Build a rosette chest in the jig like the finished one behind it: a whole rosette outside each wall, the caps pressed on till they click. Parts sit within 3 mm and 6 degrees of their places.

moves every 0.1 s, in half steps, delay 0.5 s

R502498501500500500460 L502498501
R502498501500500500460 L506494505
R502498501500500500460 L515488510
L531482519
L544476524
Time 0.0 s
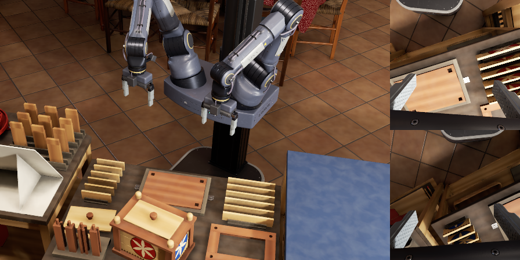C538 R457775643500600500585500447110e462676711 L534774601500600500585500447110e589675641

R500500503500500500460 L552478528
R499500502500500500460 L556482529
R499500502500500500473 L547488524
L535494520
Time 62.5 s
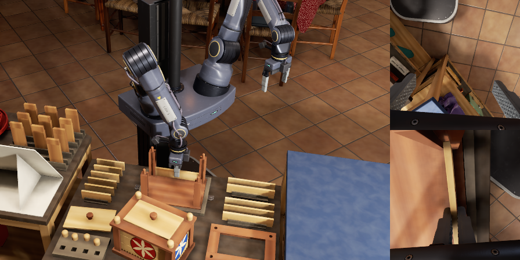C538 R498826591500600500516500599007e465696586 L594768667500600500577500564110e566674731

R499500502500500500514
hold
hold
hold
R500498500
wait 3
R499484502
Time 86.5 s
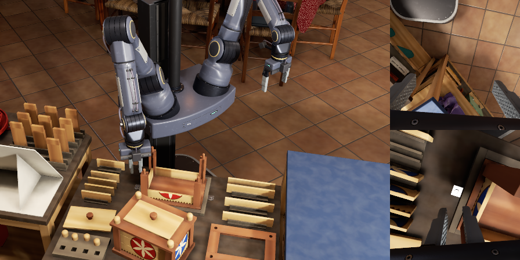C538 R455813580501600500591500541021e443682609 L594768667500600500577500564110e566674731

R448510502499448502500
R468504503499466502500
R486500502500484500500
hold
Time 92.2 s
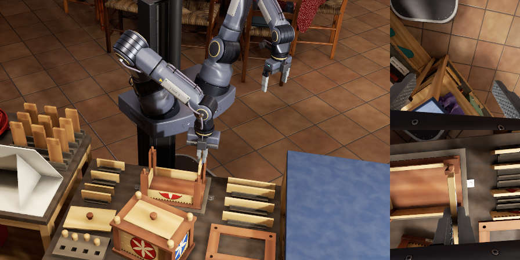C538 R520790572499600500599501484007e458689594 L594768667500600500577500564110e566674731

R499510502
hold
R499500502
R499500502
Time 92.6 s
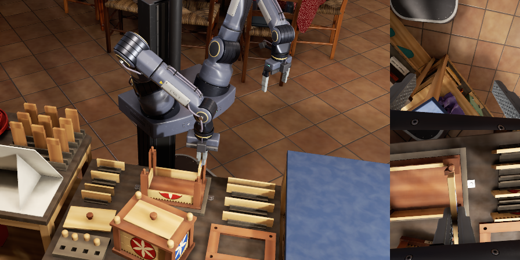C538 R520794572499600500599501484007e459691592 L594768667500600500577500564110e566674731

hold
R499502502
R499514502
R499530502
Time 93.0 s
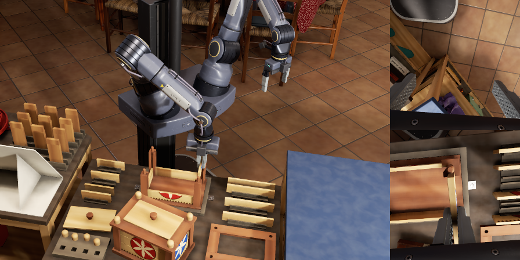C538 R520796572499600500599501484007e459692591 L594768667500600500577500564110e566674731

R499550502e512528471
R499568502
R499576502
R499574502
R499566502
R499556502
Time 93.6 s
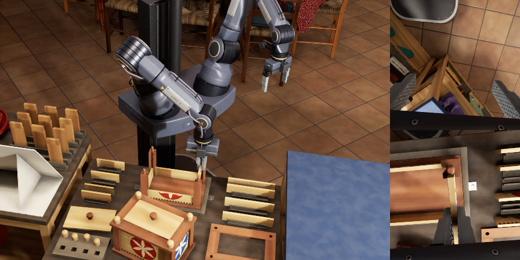C538 R520801572499600500599501484007e461695588 L594768667500600500577500564110e566674731

R499544502
R499528502e507522485
R500516500
R500506500
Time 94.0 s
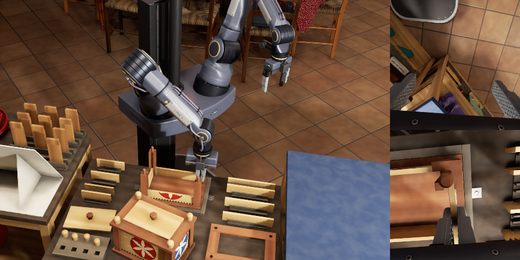C538 R519817572499600501599501484007e467703581 L594768667500600500577500564110e566674731

hold
hold
R499500502500500500514
hold
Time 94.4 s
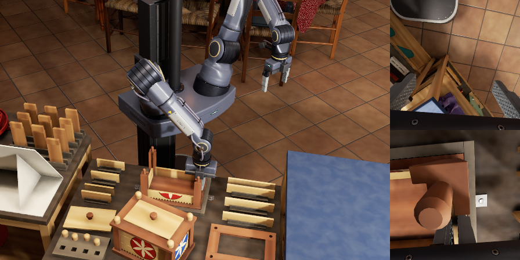C538 R519825572499600500599501484007e469708578 L594768667500600500577500564110e566674731

hold
hold
hold
hold
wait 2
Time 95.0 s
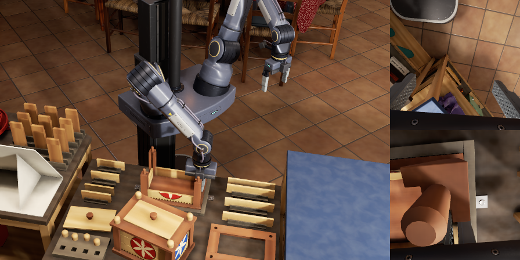C538 R520826572499600500599501484007e469708578 L594768667500600500577500564110e566674731

R499482502
R499462502
R499444502
R506438499500496500500
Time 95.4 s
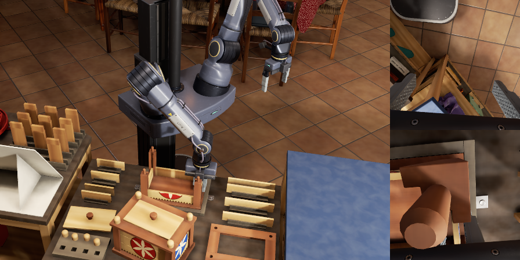C538 R520826572499600500599501484021e469708578 L594768667500600500577500564110e566674731

R532448492500468500500
R560462481500440500500
R581478474500422500500e531540473
R588486472500414500500e540552468
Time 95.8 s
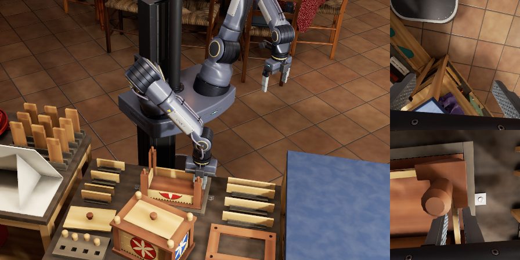C538 R520819572499600500599501484021e467704580 L594768667500600500577500564110e566674731

R589494473500412500500e547556469
R588498475500412497500
R589500473500412497500
R588500472498412499500
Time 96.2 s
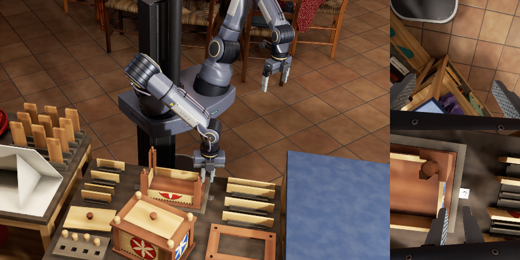C538 R530811569499600500598501520021e469705579 L594768667500600500577500564110e566674731

R580500476500420500500
R570500479500428500500
R550500485498450499500e540538498
R529500492498468499500
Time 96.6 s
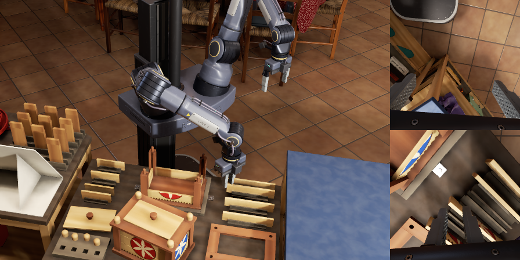C538 R549810563500600501566499575021e480717574 L594768667500600500577500564110e566674731

R514500495
R503498500498496499500
hold
R497498500
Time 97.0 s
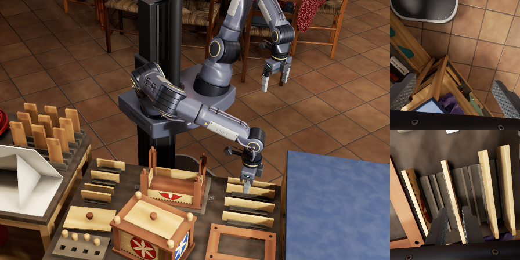C538 R564811558500600501523499597021e492726573 L594768667500600500577500564110e566674731

hold
hold
R499518502
R499538502
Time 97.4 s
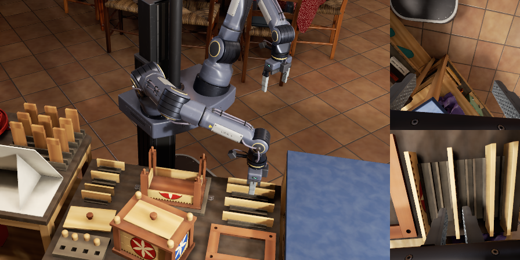C538 R566811558500600500516500599021e493728573 L594768667500600500577500564110e566674731

R500560500
R498566499
R497564500
R499548502
R499530502
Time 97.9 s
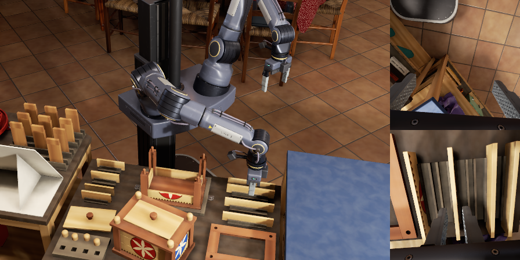C538 R566815558500600500516500599021e494729573 L594768667500600500577500564110e566674731

R499514502
R499504502
hold
hold
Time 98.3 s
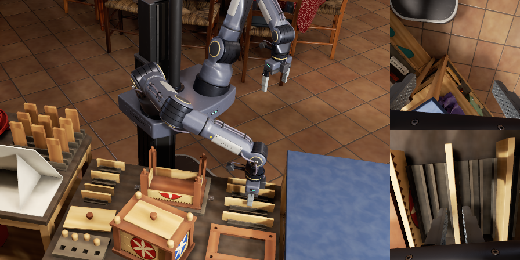C538 R566828557500600500516500599021e496736572 L594768667500600500577500564110e566674731

R500498500500500500479
hold
R499498502
hold
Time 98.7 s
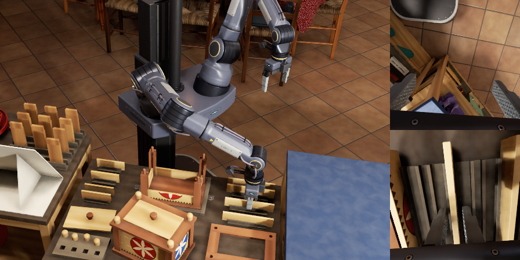C538 R566830558500600500516500599021e496737572 L594768667500600500577500564110e566674731

R497498500
hold
hold
hold
R499484502e497502498
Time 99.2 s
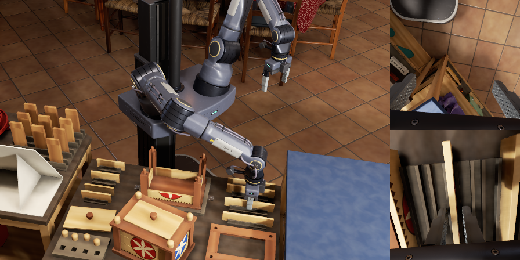C538 R566830558500600500516500599008e497737572 L594768667500600500577500564110e566674731

R499466502
R499448502
R492438504
R456430524
R416430543
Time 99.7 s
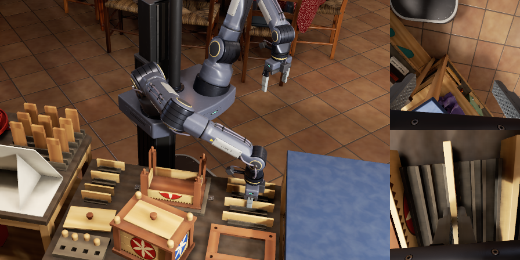C538 R566830557500600500516500599007e496737572 L594768667500600500577500564110e566674731

R397432551e401420506
R395436553e402428515
R399442551
R399444551
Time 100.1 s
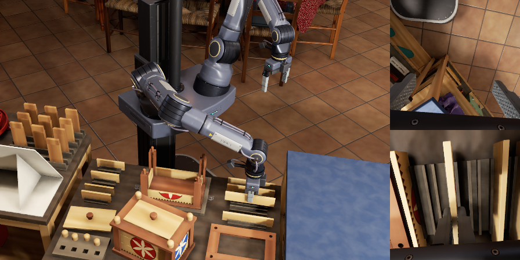C538 R565819558500600500516500599007e491728572 L594768667500600500577500564110e566674731

R399444551
R400446554
R397448554e413434569
R398452552
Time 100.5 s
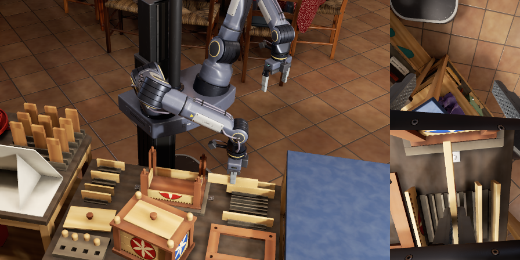C538 R544805568501600499516501599007e470712575 L594768667500600500577500564110e566674731

R399458551
R406466549
R426484539
R448504528
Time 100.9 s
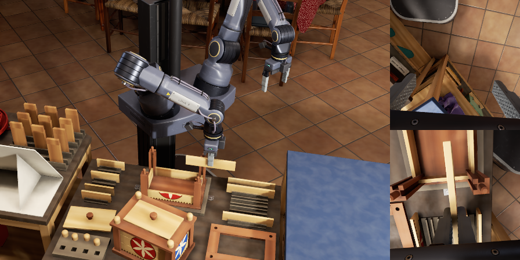C538 R523794579500600499516500599007e452696588 L594768667500600500577500564110e566674731

R470518515
R488522506
R499516502
hold
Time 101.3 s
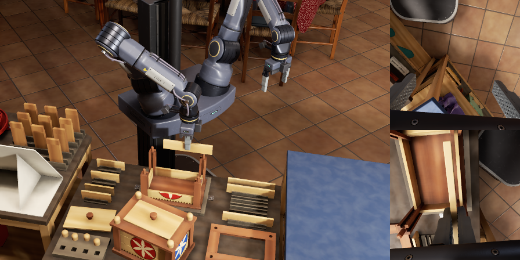C538 R503786589500600499516501599007e440683610 L594768667500600500577500564110e567674731

hold
hold
R499508502
R500518503
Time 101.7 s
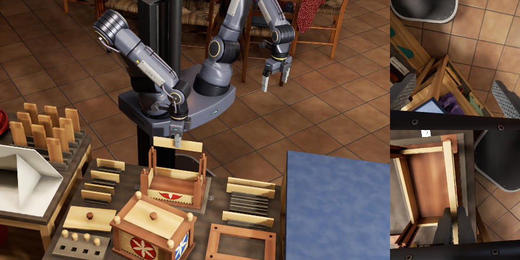C538 R498789592500600500516500599007e440682611 L594768667500600500577500564110e567674731

R500524503
R499524502
R499520502
R499512502e497512485
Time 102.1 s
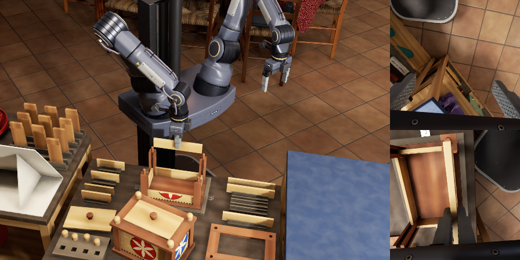C538 R498790592500600500516500599007e440683610 L594768667500600500577500564110e567674731

R499504502
hold
hold
R499518502
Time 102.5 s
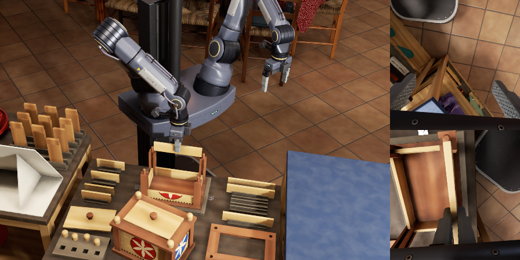C538 R498795592500600500516500599007e440685606 L594768667500600500577500564110e567674731

R499540502
R499560502
R499568502
R499564502
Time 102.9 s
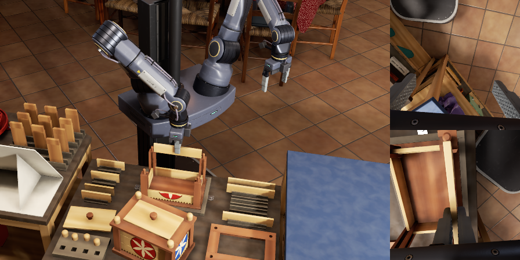C538 R498796592500600500516500599007e440687604 L594768667500600500577500564110e566674731

R500550503
R499532502e507528472
R499514502
R499504502
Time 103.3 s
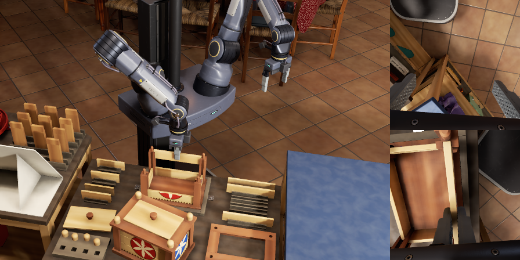C538 R498808592500600500516500599007e442694593 L594768667500600500577500564110e566674731

hold
hold
R499498502500500500514
hold
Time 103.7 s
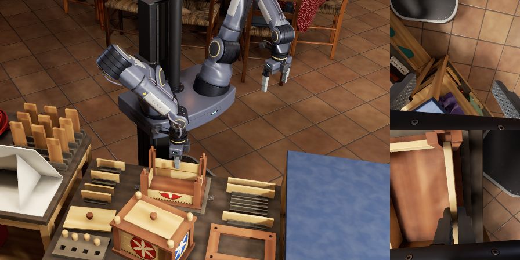C538 R498816592500600500516500599007e444700587 L594768667500600500577500564110e566674731

hold
hold
hold
hold
R500482500
